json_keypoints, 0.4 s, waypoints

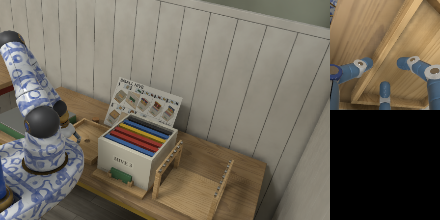R 335 186 790, 27 5 -96, 95 13 27, 42, tips 0 -29 146, 25 15 147, -25 14 147. Base. Camera -468 -742 1714, 77 41 -49, 53 -84 14
{"arm": {"points": [302.2, 181.0, 905.0, 305.3, 182.4, 781.1, 364.1, 190.5, 798.0], "thumb": [0.0, -28.9, 146.4], "index": [24.9, 14.5, 147.0], "middle": [-25.0, 14.4, 146.5]}, "base": [0.0, 0.0, 0.000]}

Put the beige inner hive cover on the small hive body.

{"arm": {"points": [308.5, 177.9, 853.1, 311.6, 179.2, 729.2, 370.3, 187.4, 746.2], "thumb": [0.0, -28.5, 146.5], "index": [25.1, 14.7, 147.1], "middle": [-24.8, 14.9, 146.7]}}
